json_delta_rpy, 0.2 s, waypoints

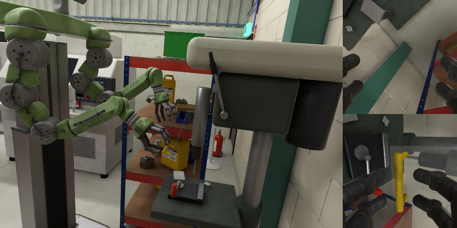R 576 -12 211, 81 14 -57, 56 10 82, 32, tips 18 -24 146, 18 24 146, -18 24 146, -18 -25 146. L 474 272 244, 41 -7 -91, -75 54 -38, 96, tips 18 56 147, 18 -56 146, -18 -56 146, -18 56 146. Camera 880 -780 560, -33 91 -25, 93 36 8

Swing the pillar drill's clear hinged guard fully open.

{"right": {"position": {"x": 18.2, "y": 2.8, "z": -14.0}, "rotation": {"roll": -0.2, "pitch": 0.3, "yaw": -0.3}, "grip": 0.16, "thumb": {"thumb_x": 0.0, "thumb_y": 6.6, "thumb_z": 0.0}, "index": {"index_x": 0.0, "index_y": -6.3, "index_z": 0.0}, "middle": {"middle_x": 0.0, "middle_y": -6.3, "middle_z": 0.0}, "ring": {"ring_x": 0.0, "ring_y": 5.4, "ring_z": 0.0}}, "left": {"position": {"x": 7.2, "y": -18.6, "z": -25.0}, "rotation": {"roll": 4.5, "pitch": 0.7, "yaw": -12.1}, "thumb": {"thumb_x": 0.0, "thumb_y": -0.2, "thumb_z": 0.2}, "index": {"index_x": 0.0, "index_y": 0.1, "index_z": 0.6}, "middle": {"middle_x": 0.0, "middle_y": 0.1, "middle_z": 0.7}, "ring": {"ring_x": 0.0, "ring_y": -0.1, "ring_z": 0.7}}}
